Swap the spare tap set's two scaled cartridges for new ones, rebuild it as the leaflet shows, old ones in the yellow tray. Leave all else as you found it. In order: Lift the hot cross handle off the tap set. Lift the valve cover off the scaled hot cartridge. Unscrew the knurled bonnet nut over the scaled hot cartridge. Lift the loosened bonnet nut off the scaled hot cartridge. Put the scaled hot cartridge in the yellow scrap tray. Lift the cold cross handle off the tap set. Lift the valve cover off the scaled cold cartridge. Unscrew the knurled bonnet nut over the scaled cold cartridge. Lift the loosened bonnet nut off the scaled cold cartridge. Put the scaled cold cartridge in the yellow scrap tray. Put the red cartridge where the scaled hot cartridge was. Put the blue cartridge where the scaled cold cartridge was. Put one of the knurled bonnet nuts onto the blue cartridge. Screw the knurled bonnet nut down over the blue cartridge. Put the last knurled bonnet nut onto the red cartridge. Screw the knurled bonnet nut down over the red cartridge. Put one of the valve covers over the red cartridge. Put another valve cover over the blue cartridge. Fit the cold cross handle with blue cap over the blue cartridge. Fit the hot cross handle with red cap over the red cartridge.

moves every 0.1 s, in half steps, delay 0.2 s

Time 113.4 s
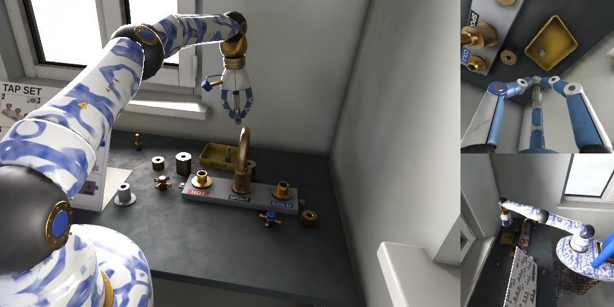C531 R507599467513599506501493600015t500484646i512507646m486508646e458539393

R471564517504506495500
R485552508504504495500t500510495i487492492m512493493
R490538502504504495500t500512494i486491491m514492492
R497520500i485491491m515491492
Rt500508497i490494495m510494495
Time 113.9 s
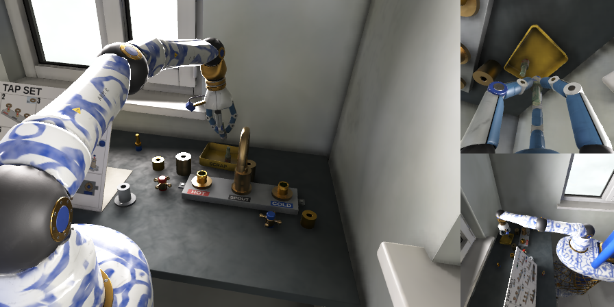C531 R500615471518598509506490599015t500484646i512507646m486508646e450546395

hold
hold
R497512500500504500500t500509496
R496528502498508499500
R495542503500508497500
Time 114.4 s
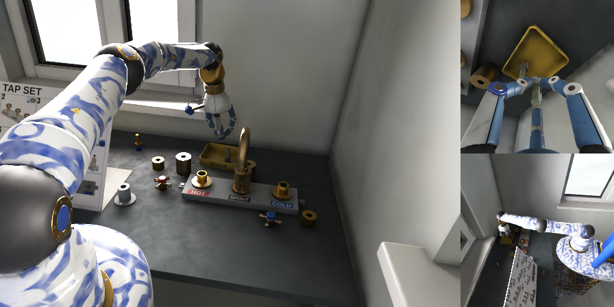C531 R500617471518598509507490599015t500483646i512507646m486508646e449547395

R496550502501506498500
R496552502501506498500
R499546502501508498500t500507497i492495496m507496496
R500532500t500502499i497498499m503498499
R500522500t500499500i501500500m499500500
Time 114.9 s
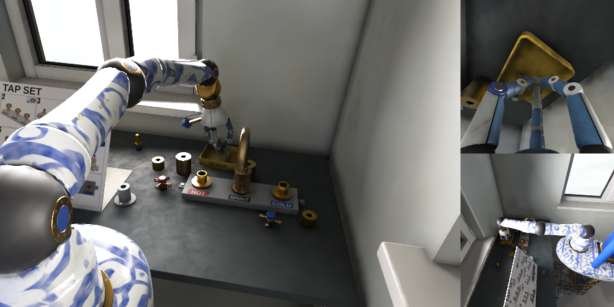C531 R499630472520598508514489598015t500483646i513507646m486508646e449555396

R500510500t500499500i501501500m499501500
Rt500498500i502501500m499501500
Rt500498500i502501500m499501500
Rt500494500i506504500m495503500
Rt500490500i510506500m491505500
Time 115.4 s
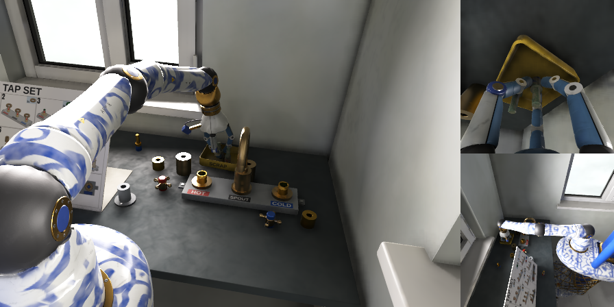C531 R499633472520598508515489598020t500481646i514508647m484509646e450556396

Rt500492500
Rm495503500
hold
R500496500
R500482500
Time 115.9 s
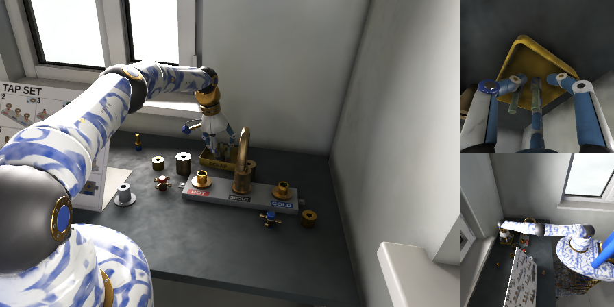C531 R499633472520598508515489598040t500472647i524514647m475514646e450556396

R500464500
R500448500e494478498
R500442497500498500500t500503500i497498500m502499500
R497452482499484502500t500502499i497498499m502499499
R495466461497470503500t500506498i492495497m508495497
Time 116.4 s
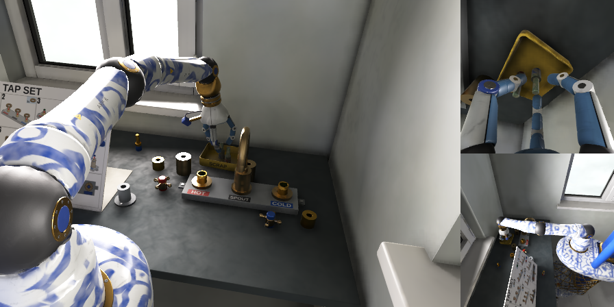C531 R499622472520598508514489598040t500472646i524514647m475514646e448551396

R484478436497464503500t500500501i499500500m501500500
R473484415496464505500t500504499i495497498m505497498e433414470
R460488406496464505500t500499501i502501502m499501502e437416463
R453492405495462503500t500503499i497498499m503498499e445420457
R446494404495462503500t500507498i492495497m508495497e454424452
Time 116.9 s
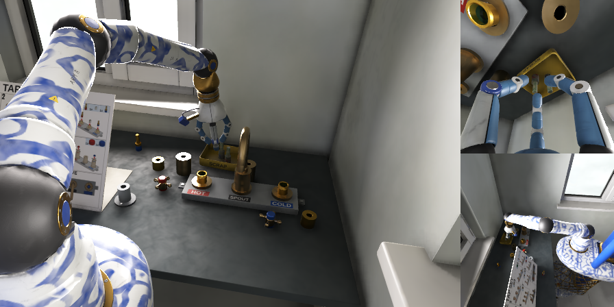C531 R493616454514598513482490598029t500477646i518511645m480511645e433529389

R442494409495462503500t500499501i502501501m499501501
R438496413495464503500
R432496417493464502500
R428498421493462502500e474446445
R424498426493462502500e474452445
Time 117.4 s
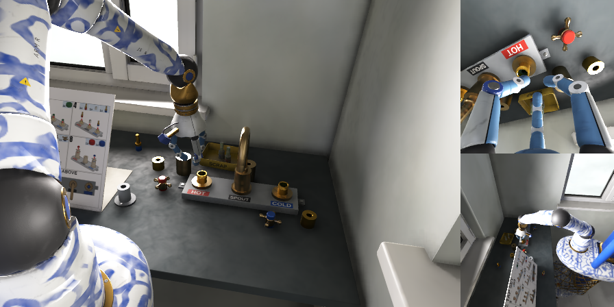C531 R476615429507599513449492586031t500476647i520511647m480512646e423508374

R423498430493464502500e478454443
R420498433493464502500e481458443
R415500436493462502500e482464442
R414500440494462500500e481470443
R410500445494464500500e480474447
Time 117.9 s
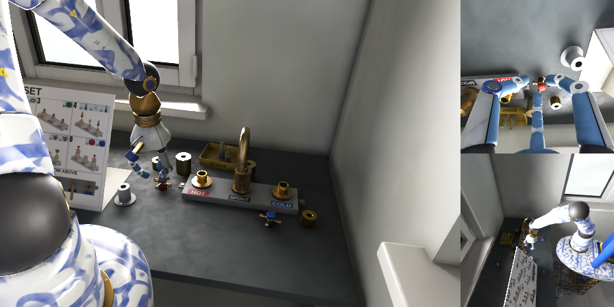C531 R454615409502600510422495562032t500476647i521512647m479512647e418496358

R407500448494464500500e480478450
R406502455494464500500e479486455
R402504460494462500500e476492458
R401504467494462500500e472498465
R403506471494464500500e470502471
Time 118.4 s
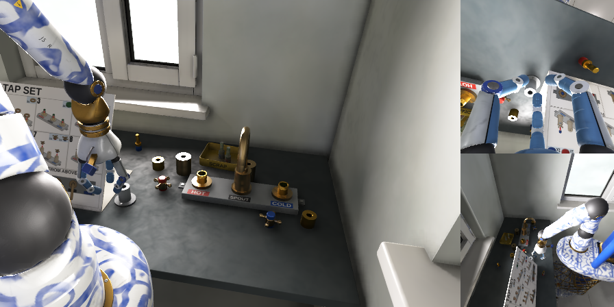C531 R428616395500600506405498531032t500476647i521512647m479512647e412490344

R414508480494464500500e470508482
R429510491496462499500
R447514496496462499500
R467514501496466499500
R485508502497480500500
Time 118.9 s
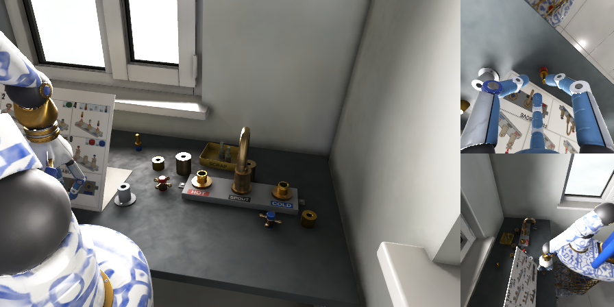C531 R406619390500600501400501496032t500476647i521512647m479512647e404493339

hold
R501500498
R501500498
R500502500
R500516500
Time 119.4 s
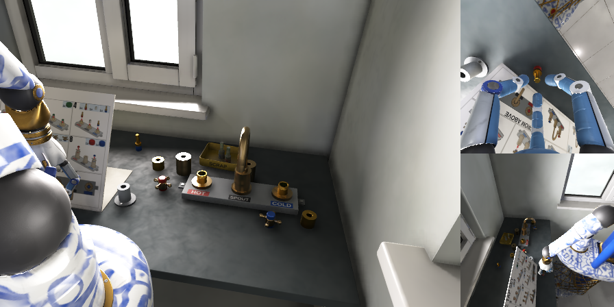C531 R404620391500600500401500487032t500476647i521512647m479512647e403493340

R500534500t500503500i497499500m502498500
R500546500499498502500t500505500i495497500m504497500
R500550500t500506500m504497500
R500544500502500501500t500505500i495497500m504497500e488524529
R501532498t500505500i495497500m505498500
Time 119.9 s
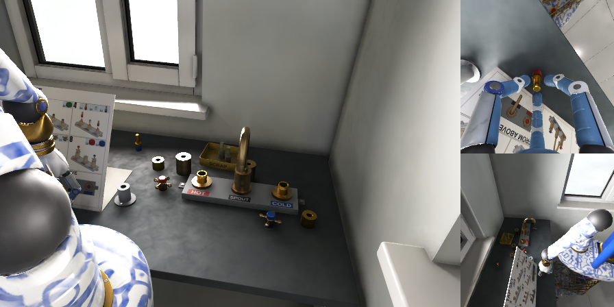C531 R404631391500600499401500486023t500481647i517510647m483510647e401498348

R501516498t500505500i495497500m505498500
Rt500501500i495497500m502499500
R500500500t500504498i493496496m506496497
Rt500509495i487493492m512492493
Rt500514493i483491489m517490490
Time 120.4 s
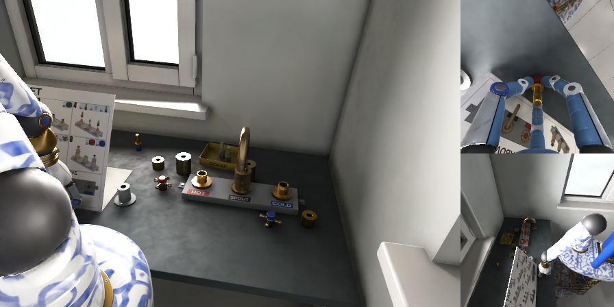C531 R404634391500600500401500486017t500484647i514508648m485508647e400501350

Rm517491490
R500498500t500512494
R501486498
R507472498500498500500m517492490
R530466497500496500500
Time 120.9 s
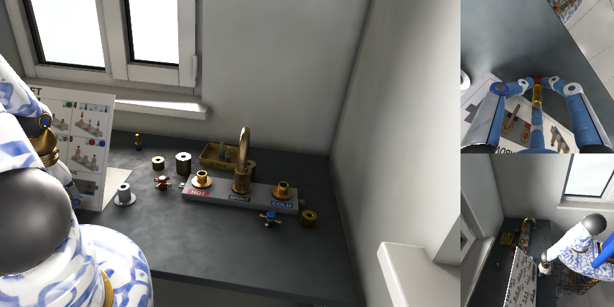C531 R404633391500600500401500486015t500485646i512507646m485507647e400500350

R552466498
R574466504500496500500
R588468508e547478504
R597474513498498499500
R596478521498496499500
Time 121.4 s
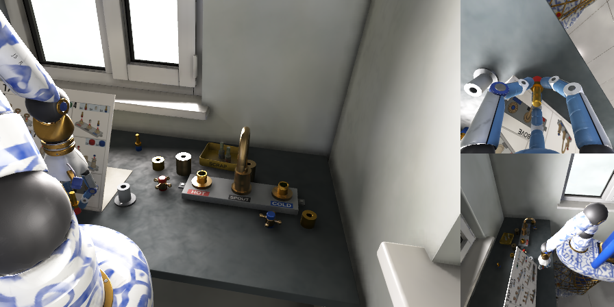C531 R420624391499600500401499483015t500485646i513507646m486507646e411493348

R597482526
R596482531500498500500
R593484536501496498500e533506529
R592486541
R588488545498498499500
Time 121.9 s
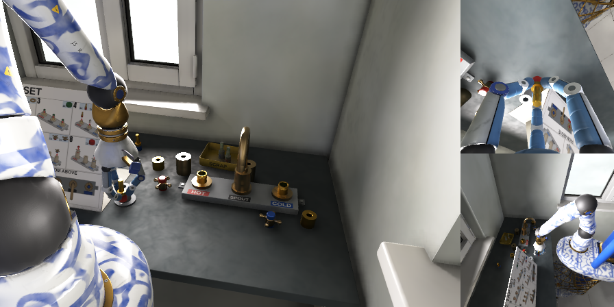C531 R449618400499600500402499479015t500485646i513507646m486507646e424492355

R588490548498496499500
R587492552
R582492556501498498500e533530545
R578494560503496500500e531536546
R572498563
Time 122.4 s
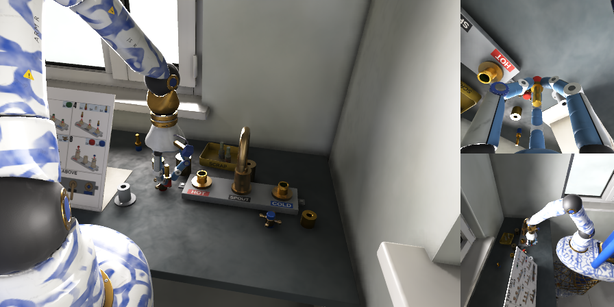C531 R471616413500600499403500477015t500485646i513507646m486507646e434498367

R561502561501498498500
R546506554500496500500
R528512541
R519514527503498500500
R508510512m518493490
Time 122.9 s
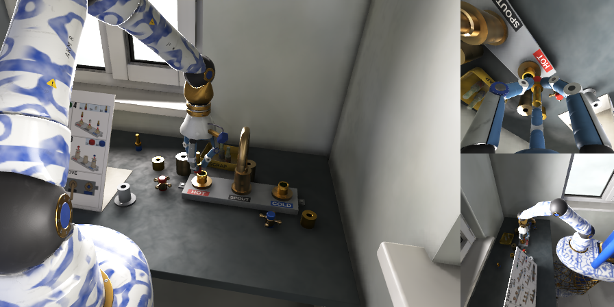C531 R486617428499600499403499474015t500485646i513507646m486507646e442509378

R502502504
hold
hold
R500510500
R500522500
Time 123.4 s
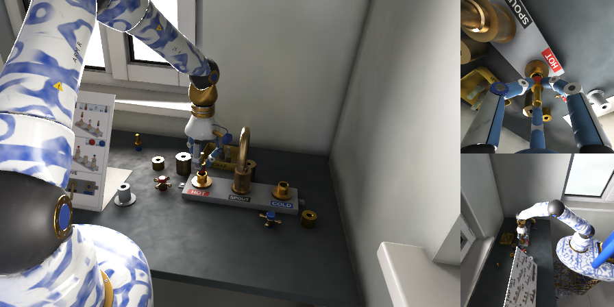C531 R487618430500600500404500474015t500485646i513507647m486508646e443510379

R500524500
R500520500e495514512
R500512500e493510508
Re499504502
hold
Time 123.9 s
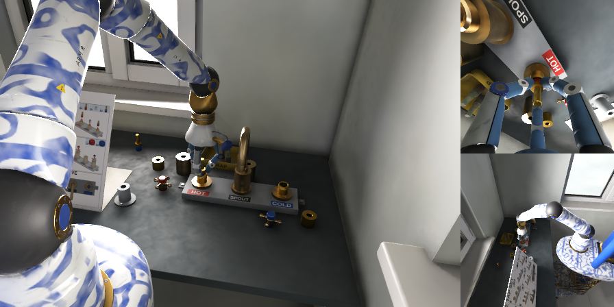C531 R487623430500600500404500474014t500485646i513507647m486508646e443513381

hold
R498502499498498499500t500508496i487493493m512494493
R500502500498496499500t500503499i495498498m504498498
R500502500t500499500i501500500m500501500
Rt500499500i501501500m499501500
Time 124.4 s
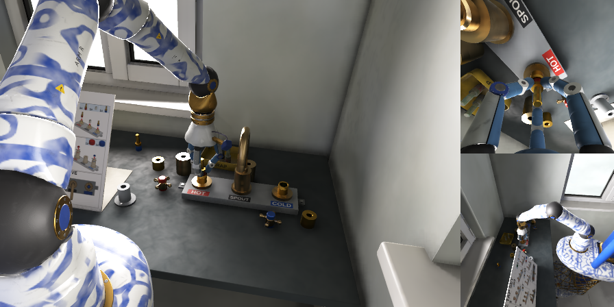C531 R487623430500600500404500472016t500485646i514508647m485508646e443513381

Rt500498500i501501500m499501500
R500498500t500498500i502501500m498501500
R500484500t500494500i506503500m495503500
R500466500t500497500i503502500m498501500
R500450500t500495500i505503500m496502500
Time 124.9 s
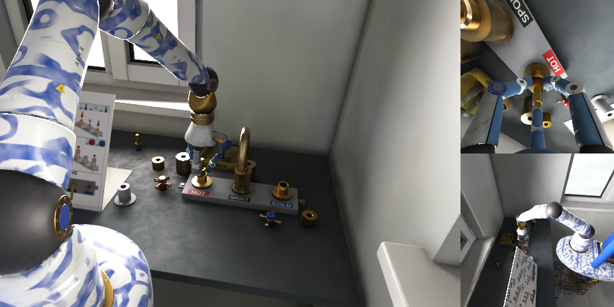C531 R487621430500600500404500472025t500480646i518510647m482511646e443512381

R499442502
R492452506502502501500t500497500
R481464515502506504500
R463476534503508505500
R445490548505510504500e474512509
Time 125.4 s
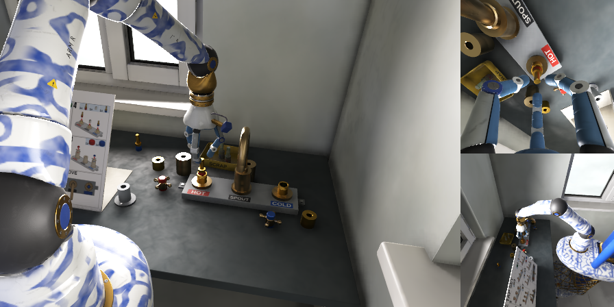C531 R485609432499600501403499474033t500476646i522512647m479512646e442506376

R431498557503510503500e466522515
R425502564503508503500e469526518
R424506566505508504500e472530520
R424508566505508504500
R424510566505508504500
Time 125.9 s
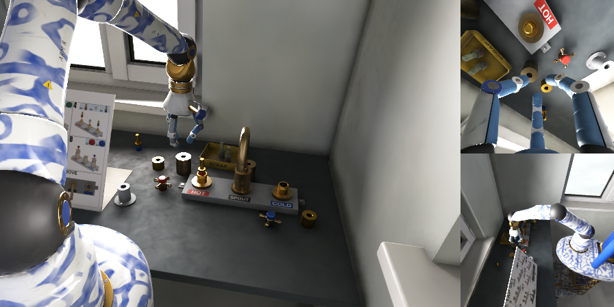C531 R466608448496600504402497482033t500476646i522512647m479512646e434512380

R424512566507508504500
R424514566507508504500
R424516566506510502500e476554524
R426520563505510504500e479560524
R429522560505508504500
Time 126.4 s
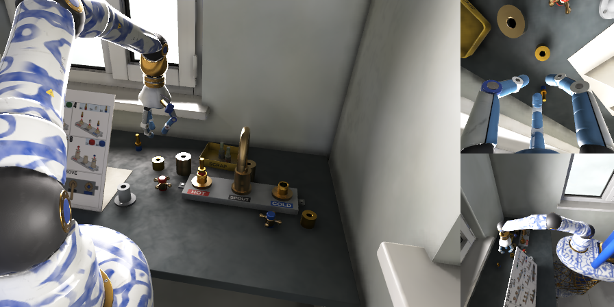C531 R445612466494599509401495490033t500476646i522512647m479512646e428525386

R440524551507508504500
R453526541507508504500
R471524527507508504500
R484522515506508502500
R492514506503506503500
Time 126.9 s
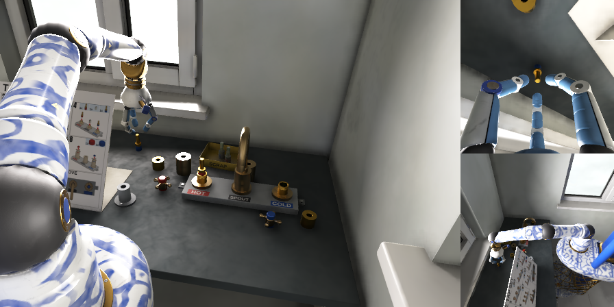C531 R430618479492599513400492498033t500476646i522512647m479512646e426539391

hold
hold
hold
hold
hold
R502516501
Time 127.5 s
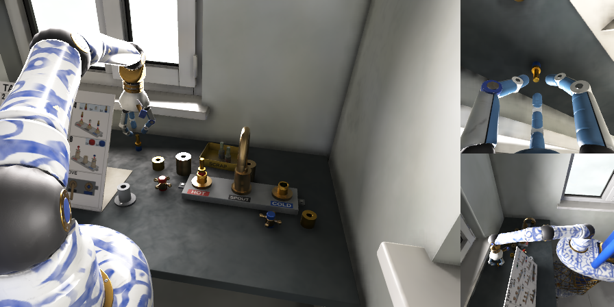C531 R429620480491598515400491501033t500476646i522512647m479512646e426540392

R502534504t500502500i497498499m502499500
R502546504t500505500i495497499m504498500
R502552501i495498500
R500544500t500505500i496498500m504498500
R500532500t500505500i496498500m504498500
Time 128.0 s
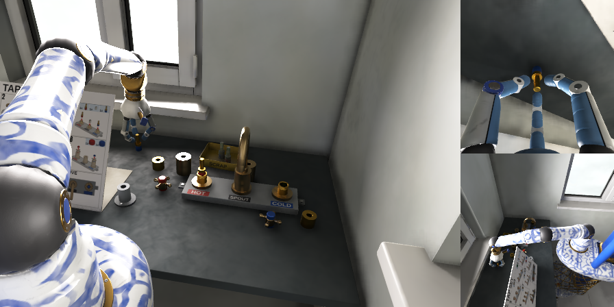C531 R429629480491599515400491500025t500480646i518510646m482511646e427546393

R500518500t500505500i496498500m504498500
R500504500t500505500i496498500m504498500
Rt500501500i499499500m501499500
Rt500505497i493496496m507496496
Rt500509494i487492492m513492492
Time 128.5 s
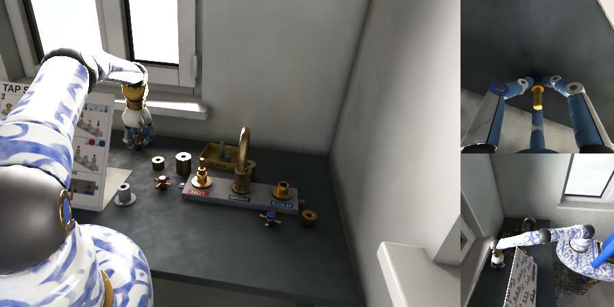C531 R429634480491598515400491501018t500484647i515509647m485509647e427548394

Rt500509495i488493493m511493493
R500496500t500508496m510494495
R503484500i489494494m510495495
R509468502
R532460506500498500500
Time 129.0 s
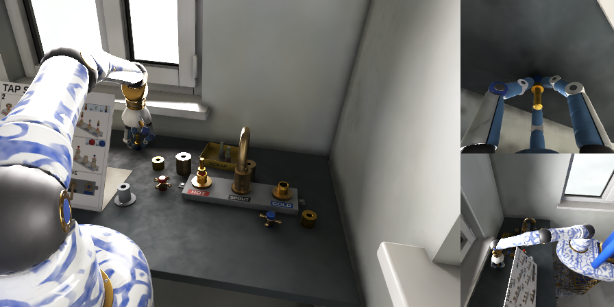C531 R429633480491598515400491500015t500485646i514508646m486508646e427547394

R557458508
R581458505500498500500e540486503
R596462499t500509496i488493493m512494494e546488503
R602468493t500511495i486492492m513493493
R604472487500498500500t500512495i485491491m515492492
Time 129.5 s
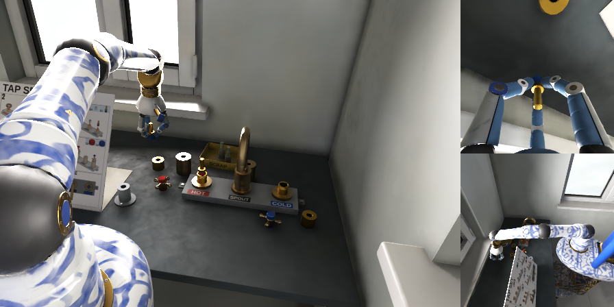C531 R446622481491599515400491499015t500485646i514508646m486508646e436543394

R602474481
R603478476t500509496i487492493m512493494
R603480471t500507496i489494494m510495495
R600482465500498500500e542482492
R601484461
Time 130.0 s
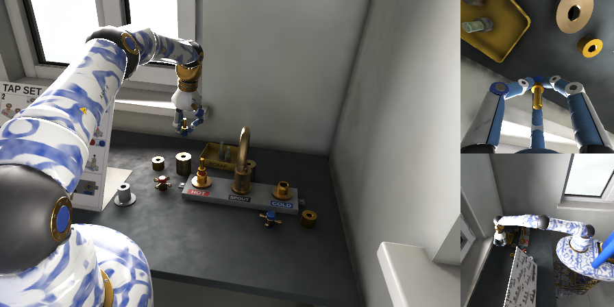C531 R475615476491598515400491498015t500485646i514508646m486508646e451537393

R599488457
R598488452
R593488449500498500500
R591492444
R591494442498498499500e539488483
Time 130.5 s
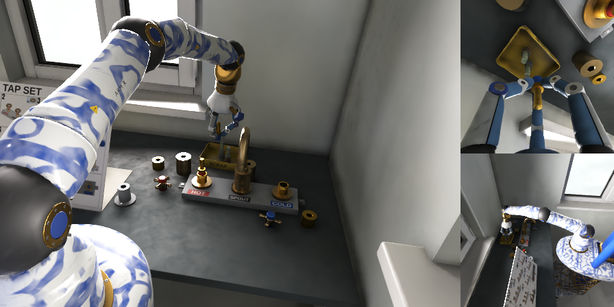C531 R502612464490598515400491496015t500485646i514508646m486508646e463532389

R587496438e536488483
R585496433e540486479
R582498428500498500500e541486477
R577504424e538486478
R573506420
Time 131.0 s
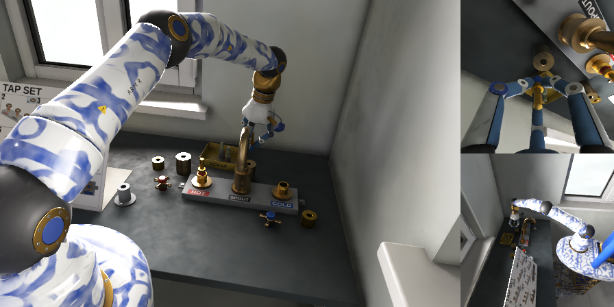C531 R526611446490598515401491495015t500485646i514508646m486508646e475528383

R566510419
R553514427498498499500
R540518436
R522522453t500508497
R512522471500498500500
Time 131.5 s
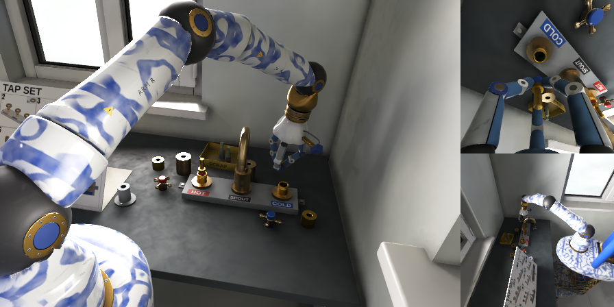C531 R543614425491598515401491494015t500485646i514508646m486508646e484524377

R506514487i489493494
hold
hold
hold
R498506499
R498514499
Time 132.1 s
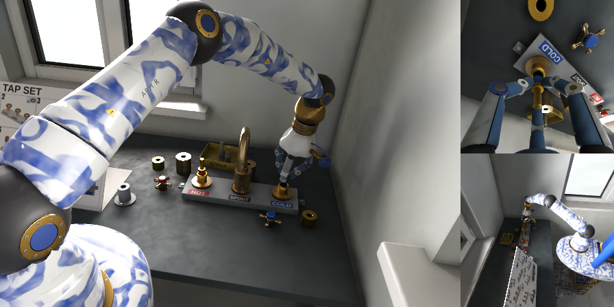C531 R544618421490598515401491493015t500485646i514508646m486508646e485524376

R498518499e499512507
R500518500
R500514500
R499514502t500509496
R500508500
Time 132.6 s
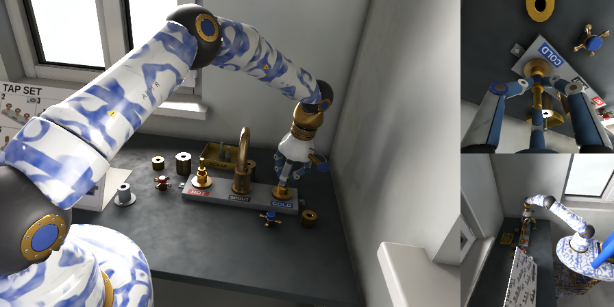C531 R544622421490598514401491493015t500485646i514507646m487508646e486526377

hold
Rt500510495i487493493m512494494
Rt500512494i485492492m514493493
Rt500509496i488493494m511494495
Rt500503499i496498498m504498498
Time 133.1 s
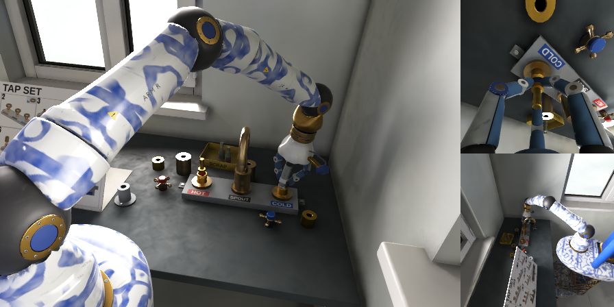C531 R544623421491599514401492493015t500485646i514507646m486508646e486527377

R499502502500498500500t500499500i501500500m499500500
Rt500498500i501501500m499501500
Ri502501500m499501499
Rt500498500i503502501m499502500
R500500500t500495500i506504501m496503500
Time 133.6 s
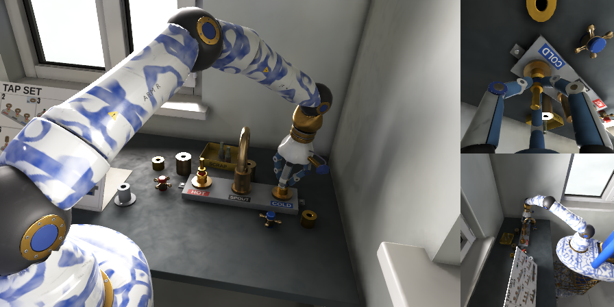C531 R544623421490599514401492492019t500482647i515507645m484509646e486527377

R500490500t500494500i506504501m495503501
R501478498t500497500i502502501m498501501
R501470498t500494500i505504500m494503500
R500464500t500491500i507505500m492504500
R499458502
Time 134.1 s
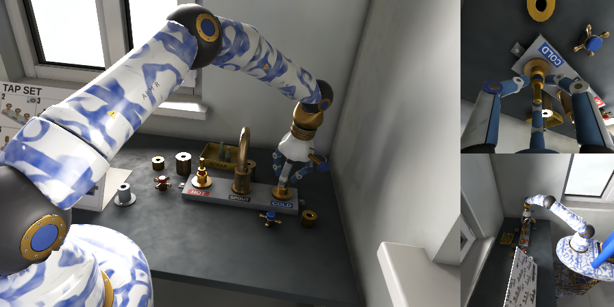C531 R544619421491599514401492492031t500476647i520512647m480512647e485525376

R500458500500502500500i505503500m495503500
R503462500497514497500
R507472498494526498500
R515480495493532496500
R527490487491534498500e496514510
